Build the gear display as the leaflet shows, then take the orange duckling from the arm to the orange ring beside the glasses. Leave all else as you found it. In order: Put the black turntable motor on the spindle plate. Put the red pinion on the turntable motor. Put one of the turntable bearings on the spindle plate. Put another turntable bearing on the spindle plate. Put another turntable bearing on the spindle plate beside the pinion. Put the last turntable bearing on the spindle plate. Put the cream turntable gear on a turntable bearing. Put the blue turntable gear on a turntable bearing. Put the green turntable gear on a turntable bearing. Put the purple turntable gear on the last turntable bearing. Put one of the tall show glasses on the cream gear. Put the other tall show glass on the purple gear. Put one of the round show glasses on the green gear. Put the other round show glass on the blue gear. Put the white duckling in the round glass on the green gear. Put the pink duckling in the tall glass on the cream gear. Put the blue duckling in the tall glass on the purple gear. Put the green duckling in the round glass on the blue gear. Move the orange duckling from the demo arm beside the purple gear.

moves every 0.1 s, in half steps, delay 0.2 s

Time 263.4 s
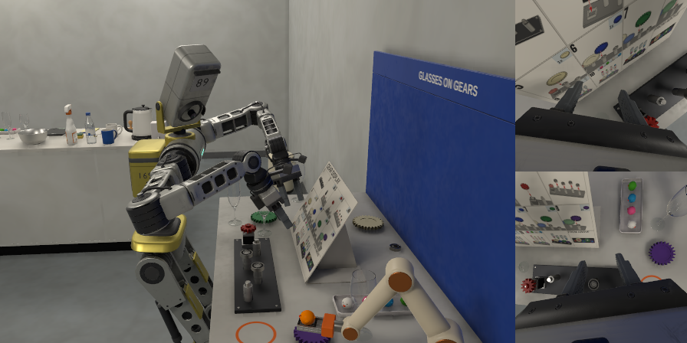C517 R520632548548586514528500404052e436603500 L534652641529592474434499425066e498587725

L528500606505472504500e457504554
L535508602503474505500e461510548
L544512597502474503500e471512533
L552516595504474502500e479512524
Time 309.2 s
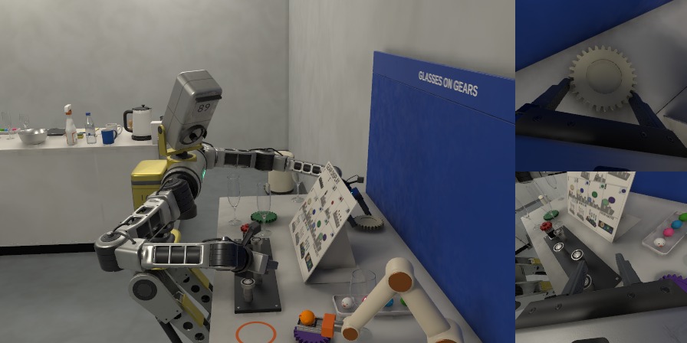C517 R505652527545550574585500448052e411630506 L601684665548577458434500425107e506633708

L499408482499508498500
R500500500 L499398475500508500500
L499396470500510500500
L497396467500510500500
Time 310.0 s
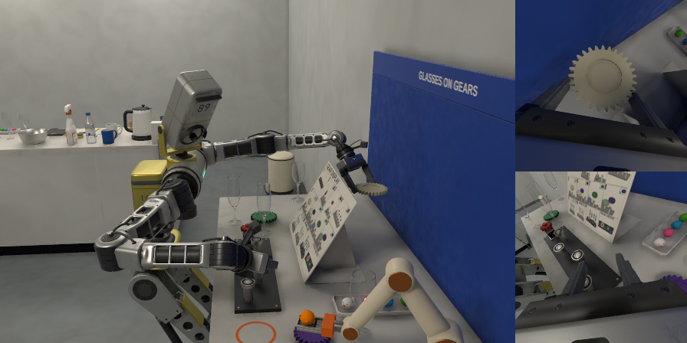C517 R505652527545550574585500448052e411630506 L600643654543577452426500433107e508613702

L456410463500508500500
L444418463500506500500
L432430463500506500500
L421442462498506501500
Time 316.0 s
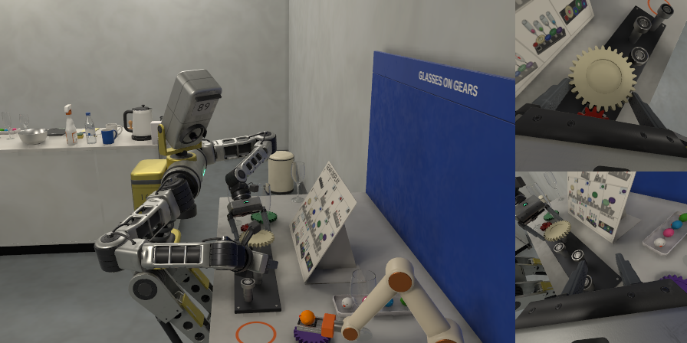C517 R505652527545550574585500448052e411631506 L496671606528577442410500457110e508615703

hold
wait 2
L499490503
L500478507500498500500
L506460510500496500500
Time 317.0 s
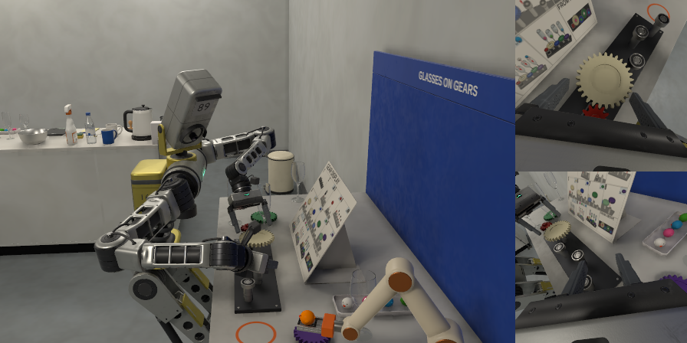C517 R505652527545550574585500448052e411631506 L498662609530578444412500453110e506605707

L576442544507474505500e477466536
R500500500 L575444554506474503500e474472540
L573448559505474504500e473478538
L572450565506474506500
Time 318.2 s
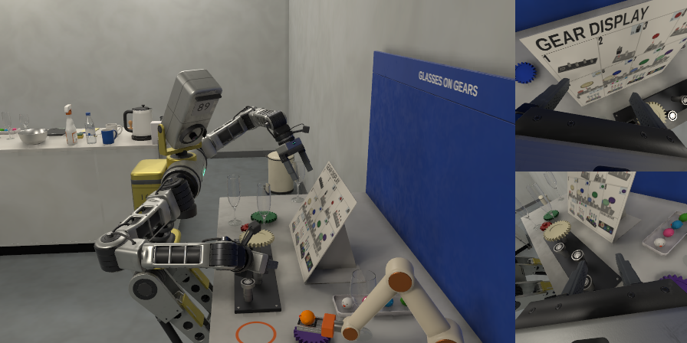C517 R505652527545550574585500448052e411631506 L545627647543587477453500412110e493592725

L574464568503474505500
L575474570503474505500
L575484570503474505500
L570504570502472508500
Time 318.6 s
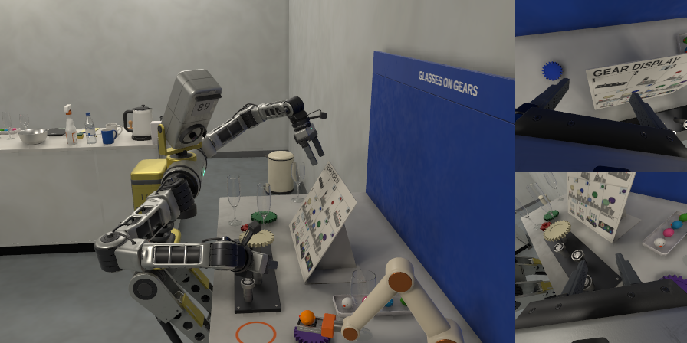C517 R505652527545550574585500448052e411631506 L560618662542590487472499404110e494590722

L563524570502472508500
L550550568501474506500e512516493
L537568564501476506500
L525582560501478506500
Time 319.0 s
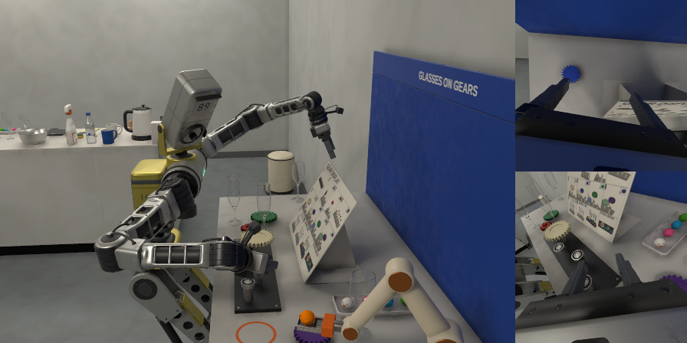C517 R505652527545550574585500448052e411631506 L575621678538593496492499400110e497592718

L516590553501480506500
L508596546501482506500
L503598542499482505500
L501598538499482505500
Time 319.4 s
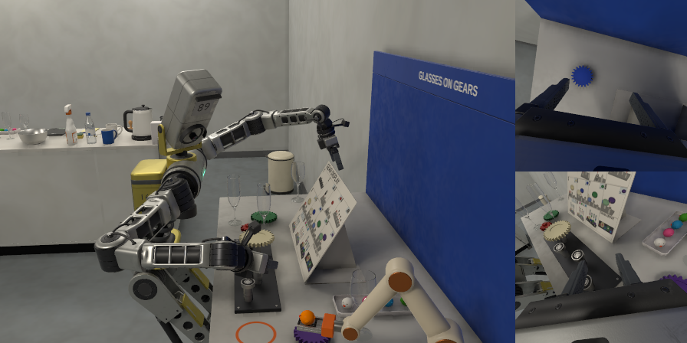C517 R505652527545550574585500448052e411631506 L580639690533594503508500400110e498601721

L500598537500484507500
L498596533499484505500
L498588533500484504500
L499566526499490503500
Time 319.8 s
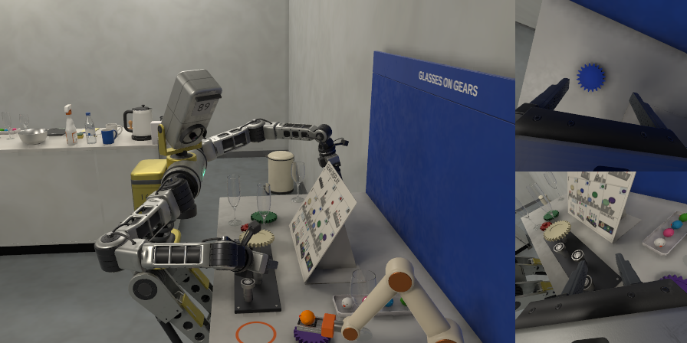C517 R505652527545550574585500448052e411631506 L580661699527596506521500402110e499610725

L501542513499494503500
L500520507
hold
hold
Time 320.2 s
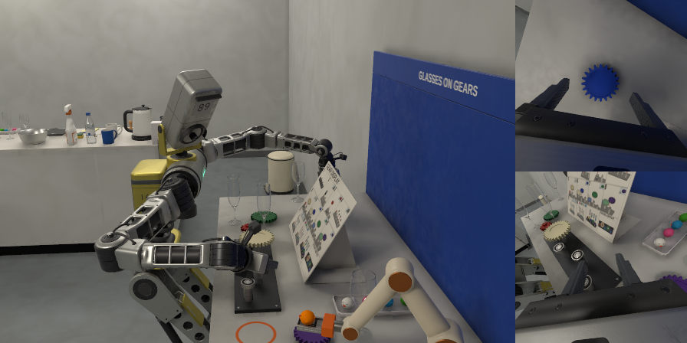C517 R505652527545550574585500448052e411631506 L580674704524597507528500404110e499615725

hold
hold
L502508499500498500500
L504520500500496500500
L506534499500494500500
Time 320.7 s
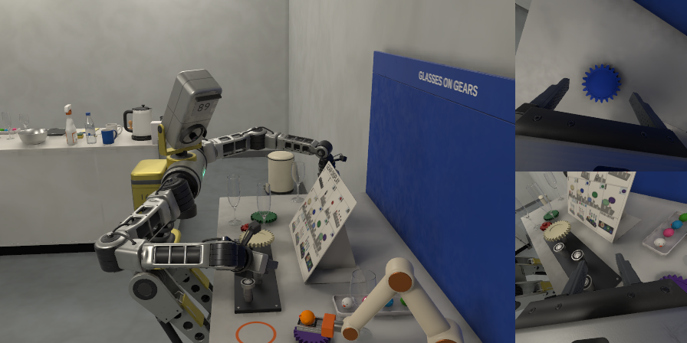C517 R505652527545550574585500448052e411631506 L580675704524597507529500404110e499615725

L508542498499494498500
L506540499501496497500
L504532500
L503520501500498500500
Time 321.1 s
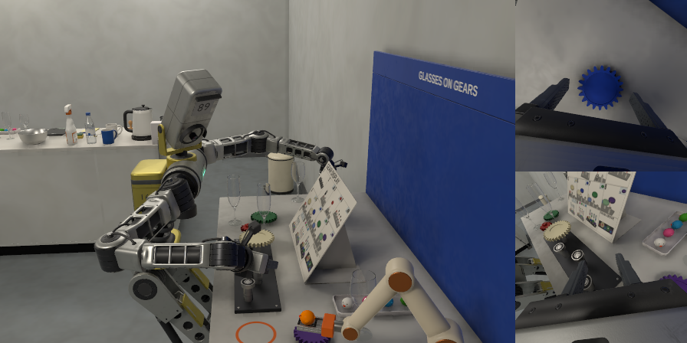C517 R505652527545550574585500448052e411631506 L581683703525596508532500405110e501619723

L501512502
L500506500
hold
hold
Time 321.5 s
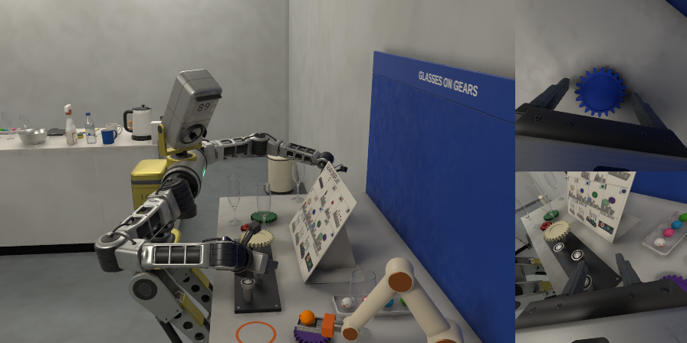C517 R505652527545550574585500448052e411631506 L582686704525597508533500406110e501621722

L500500500500500500460
L500500500500500500460
L500500500500500500460
L500500500500500500490
L500500500500500500490
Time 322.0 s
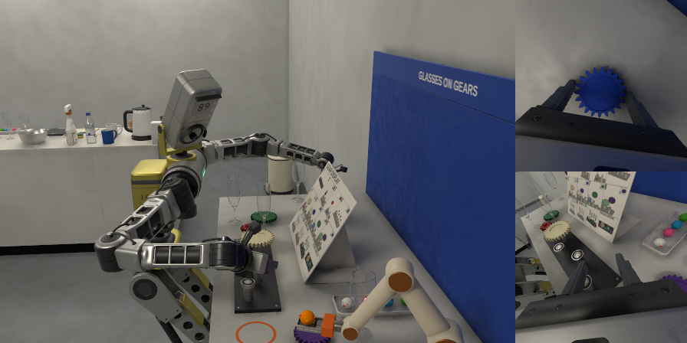C517 R505652527545550574585500448052e411631506 L582686703525596509533500406085e501621722

L500500500500500500490
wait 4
R500486500 L498490501
R500468500 L495476499500502500500
R500444500 L483460494e488468516
R500424500 L464448486500504500500e480464530
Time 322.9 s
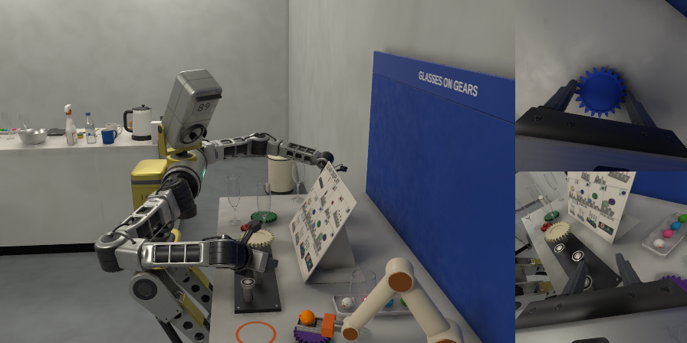C517 R505649527545550574585500448052e412630506 L581684703525596509533500406085e500620723

R500410500 L443442477499508503500e470462540
R498406501 L429442472499510503500
R500406500 L421446467501510502500
R500406500 L420444465500510500500
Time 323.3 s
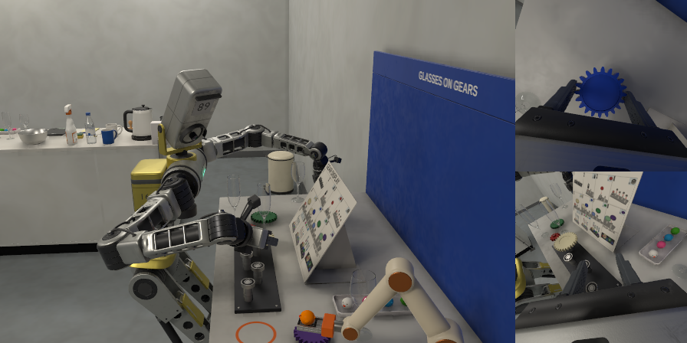C517 R505630527545550574585500448052e415628504 L570672699525597507528500404085e494611731

R500410500 L419444463498510501500
R500416500 L419442463499510503500
R500436500 L420444461501512502500
R500460500 L421444455500512500500
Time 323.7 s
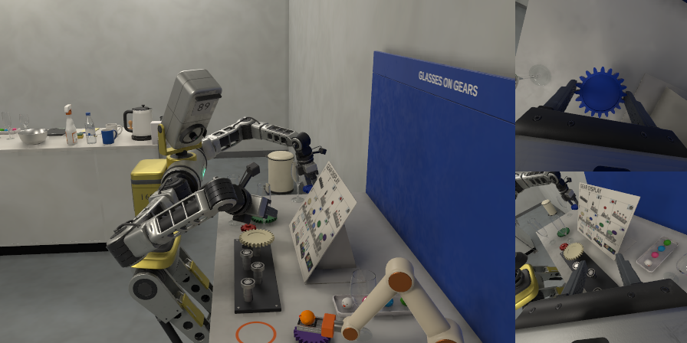C517 R505610527545550574585500448052e424624502 L552660691526596505520500402085e486605738

R500480500 L424444451498510501500
L425444449499510503500
L426446448499512503500e492464493
L426446448501512502500
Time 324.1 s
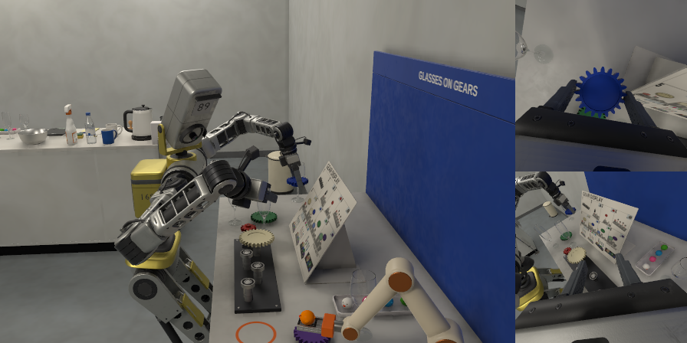C517 R505605527545550574585500448052e427623501 L535648681526596503512500401085e483600740

L430448450501510502500
L435452452498510501500
L451462463498508501500
L468476477
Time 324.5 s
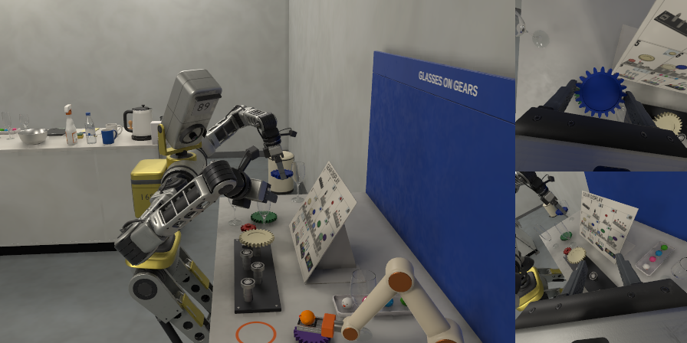C517 R505605527545550574585500448052e427623501 L520636670526596501504500400085e482592737

L484490488501502502500
L495496496
hold
hold
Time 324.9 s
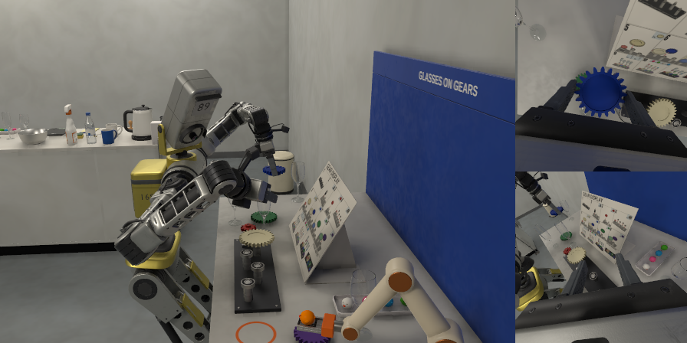C517 R505605527545550574585500448052e427623501 L516633667526597501502500400085e482590735

hold
B499500504
B498500511
L500500500 B496500518
B495500525
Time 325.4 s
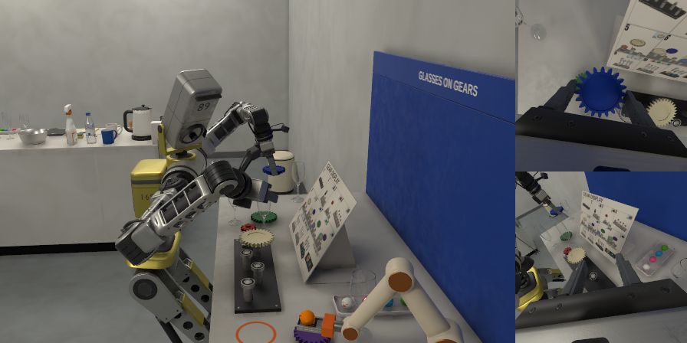C517 R506605528544550575586500449052e428623501 L515633668526597501503500400085e480590736

R501500502 B493500533
B492500540
R501500502 L499500503 B490499546
B489499552
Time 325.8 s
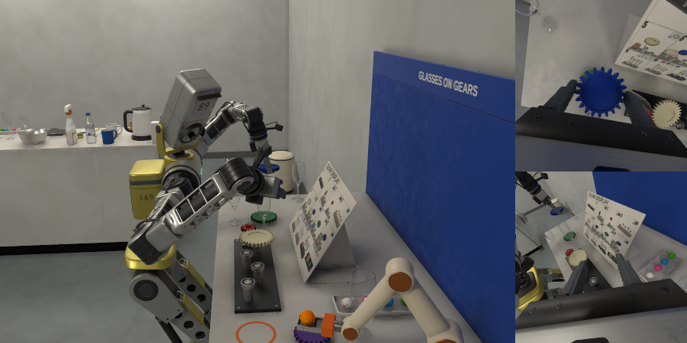C517 R513605536536550579591500458052e438623502 L508633677525597504513500401085e467590741

B488499558
B487500563
R501500502 B486499567
B486499571
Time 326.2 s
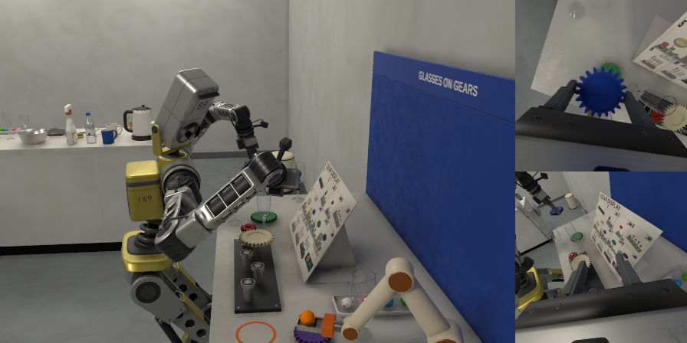C517 R523605553522550584597500474052e455623506 L493633690524597508530500405085e442590746

B485499575
B484499578
B483499580
B483499582
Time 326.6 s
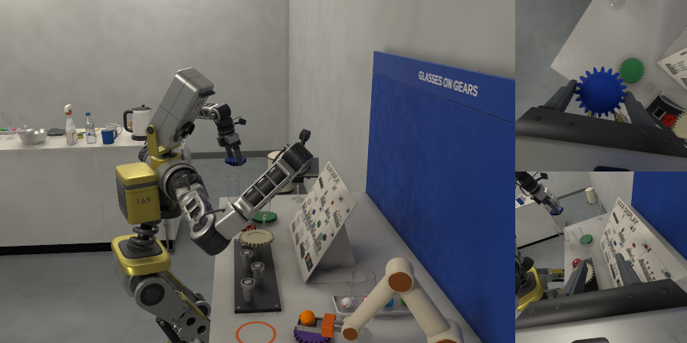C517 R531605576503550586600500497052e476623515 L471633703522597513551500414085e408590746

B483498582
B484498582
B484499582
B484499581
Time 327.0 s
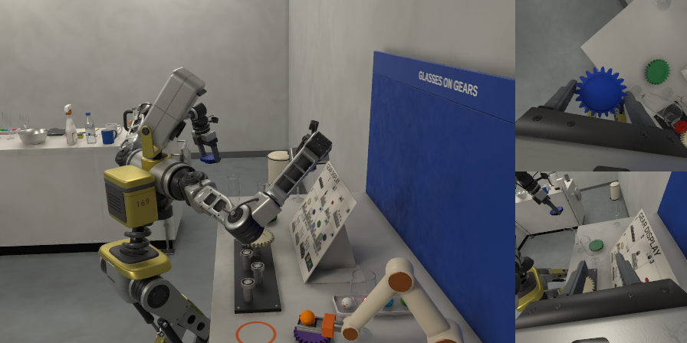C517 R534605603481550584598500522052e496623530 L444633711518597518571500429085e372590737

B484499578
L499498498 B484499575
B485499572
B486499568
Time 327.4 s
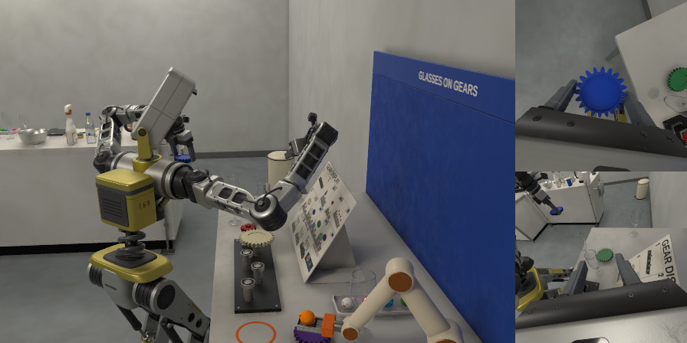C517 R530605630461550577589500545052e511623549 L417633713513597522586500449085e341590720

B487499564
B488499559
B489500553
B490500547
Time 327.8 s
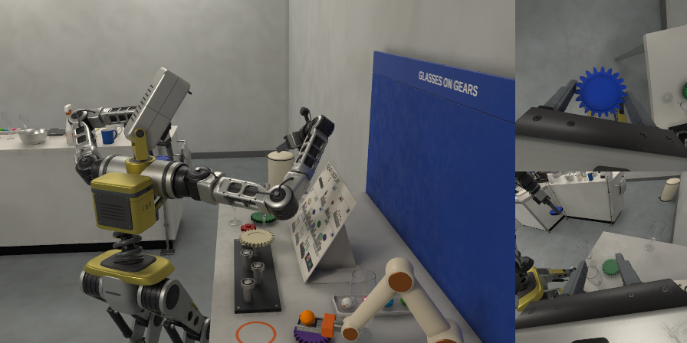C517 R522605650447550568579500562052e519623567 L395633709508597524594500467085e319590701

B492500541
R502500499 L503500501 B493500534
R502500499 B495500526
B496500519
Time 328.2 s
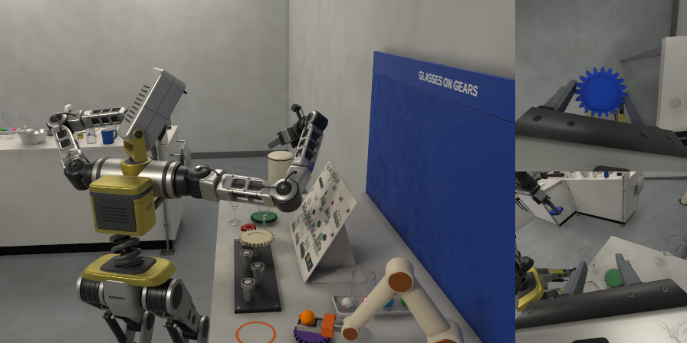C517 R515605662438550561570500571052e522623580 L381633704505597525598500479085e307590687

R502500499 B497500512
R501500497
R501500497 B494500497
B484500489
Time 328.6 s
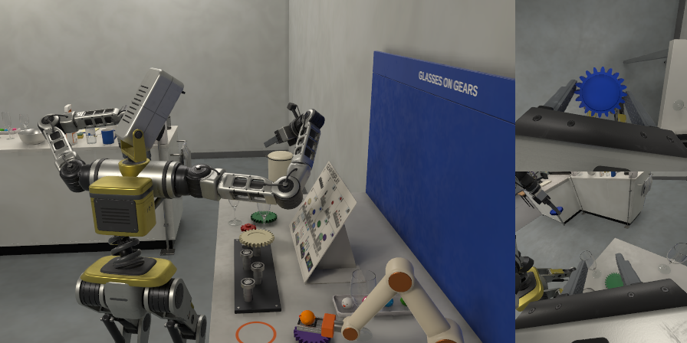C517 R513605665436550558567500574052e523623583 L377633702504597525599500483085e304590682

L501498497 B472500481
B461501474
B451501468
L501498497 B444502463
